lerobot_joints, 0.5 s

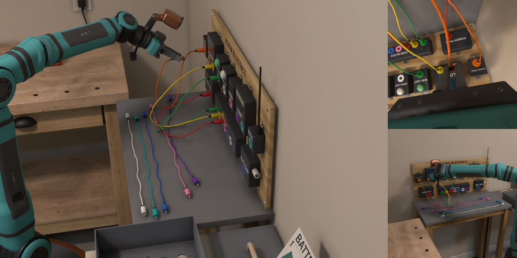R joints -56 -3 100 -48 49 65, 553 505 224, 80 17 -58, -21 98 0, 14. Camera 698 -1391 1088, -4 85 -52, 100 3 -3
{"j1.pos": -56.1, "j2.pos": -3.2, "j3.pos": 100.1, "j4.pos": -48.4, "j5.pos": 49.4, "j6.pos": 65.4, "grip.pos": 12}

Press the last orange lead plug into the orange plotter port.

{"j1.pos": -51.8, "j2.pos": 1.4, "j3.pos": 96.8, "j4.pos": -47.9, "j5.pos": 45.1, "j6.pos": 63.5, "grip.pos": 0}
